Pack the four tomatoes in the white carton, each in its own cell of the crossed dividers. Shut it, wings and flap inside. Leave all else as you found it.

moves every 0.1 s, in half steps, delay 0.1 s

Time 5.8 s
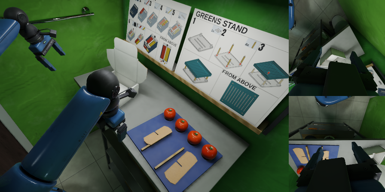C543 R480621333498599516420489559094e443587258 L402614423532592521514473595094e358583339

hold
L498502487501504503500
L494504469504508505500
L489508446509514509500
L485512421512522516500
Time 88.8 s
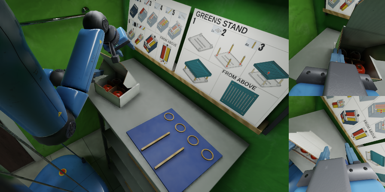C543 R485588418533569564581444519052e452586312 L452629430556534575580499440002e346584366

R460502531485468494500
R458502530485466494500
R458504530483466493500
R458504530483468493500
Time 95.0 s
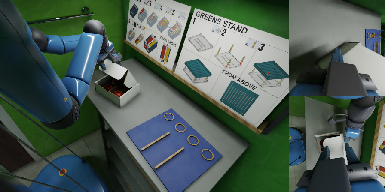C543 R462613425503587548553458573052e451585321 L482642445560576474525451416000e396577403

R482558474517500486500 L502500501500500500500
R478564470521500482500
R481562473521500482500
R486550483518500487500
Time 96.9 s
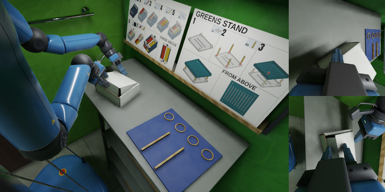C543 R456632418513578561548441565039e449587302 L482643446560576473525451417000e396577403

R492520493472500521500
R492524493471500523500
R494526494472500521500
R497526498477500517500
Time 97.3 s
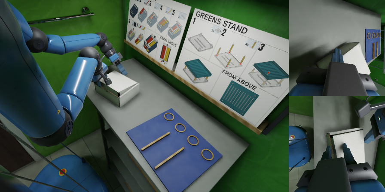C543 R454636416500590543556464575039e450586311 L482643446560576473525451417000e396577403

R498522499487500511500
R500518500494500506500
hold
hold
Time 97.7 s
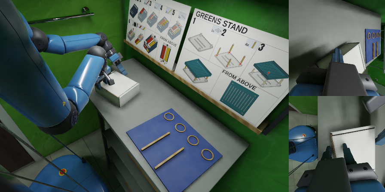C543 R454641416491594532558479578038e451585318 L482643446560576473525451417000e396577403

R498502499
hold
R500500500 L499496502
R499488497 L495482509
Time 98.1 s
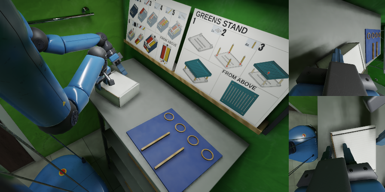C543 R454641416491594532558479578039e451585317 L482642446560576473525451417000e396577403

R501470494500500500540 L486468517
R506456481502500497540 L470454520501500503500
R514450462506500494540 L452448517504500505540
R521446445511500492540 L428450506509500509540
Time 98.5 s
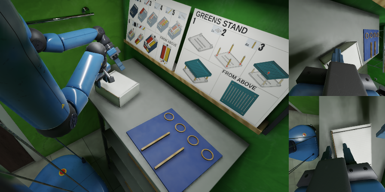C543 R455634413493594533558477578044e451586315 L477634450559577474526452416000e394578403

R524444436512500491529 L408456497510500515540
R524446436512500491500 L402460491512500516540
R523452442511500492500 L407464490510500515540
R517464457508500493500 L428474494508500511540
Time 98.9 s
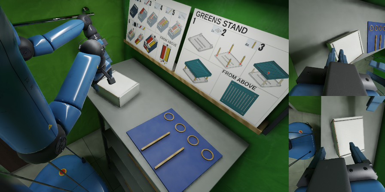C543 R461622399498591542556466576080e449587300 L457625448550584481531462413022e385583395

R512478475 L454484497505502507540
R506490490501500498500 L478492499502502505536
R503498499
hold
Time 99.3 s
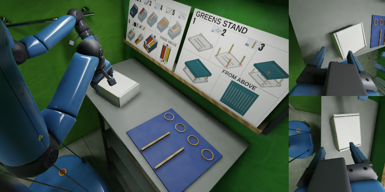C543 R463618394501589545555462574080e448587292 L448621448546587483532466411080e380584390

hold
hold
hold
L500500500
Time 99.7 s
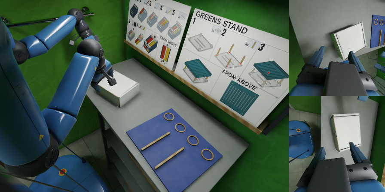C543 R463618394501589545555462574080e448587292 L449621448546587483532466411080e380584391

hold
hold
hold
hold
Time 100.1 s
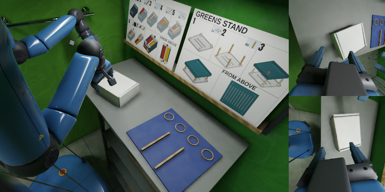C543 R463618394501589545555462574080e448587292 L449621448546587483532466411080e380584391

hold
hold
hold
hold
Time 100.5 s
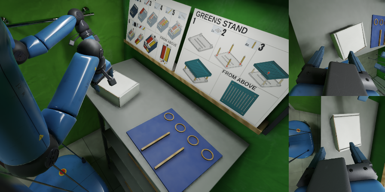C543 R463618394501589545555462574080e448587292 L449621448546587483532466411080e380584391

done
